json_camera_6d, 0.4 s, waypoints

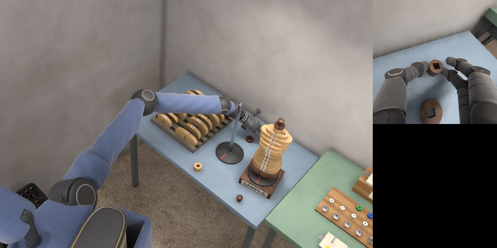R 432 51 2199, 72 46 52, 21 56 -80, 32, tips 0 -25 177, 15 35 178, -15 24 182. Base. Camera 1645, 7 -68 -73
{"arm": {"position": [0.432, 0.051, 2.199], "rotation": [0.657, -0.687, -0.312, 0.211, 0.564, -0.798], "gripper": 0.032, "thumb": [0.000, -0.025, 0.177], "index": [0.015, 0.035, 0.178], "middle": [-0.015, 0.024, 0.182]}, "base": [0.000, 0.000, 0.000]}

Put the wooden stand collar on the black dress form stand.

{"arm": {"position": [0.398, -0.034, 2.083], "rotation": [0.541, -0.797, -0.268, 0.137, 0.398, -0.907], "gripper": 0.017, "thumb": [0.000, -0.017, 0.175], "index": [0.015, 0.035, 0.178], "middle": [-0.015, 0.012, 0.178]}, "base": [0.000, 0.000, -0.001]}
